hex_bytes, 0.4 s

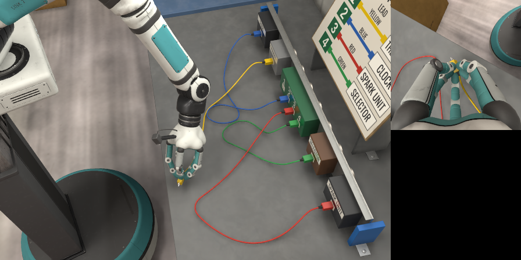R -103 965 574, -18 82 -55, 26 58 77, 12, tips 0 -12 145, 13 -4 148, 10 11 145, -9 10 146, -12 -3 147. Base. Camera 1016, -6 80 60, 100 7 0

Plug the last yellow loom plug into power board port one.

8037C47A8800800800FFF800800800800800800800800800800800800800800800800800800
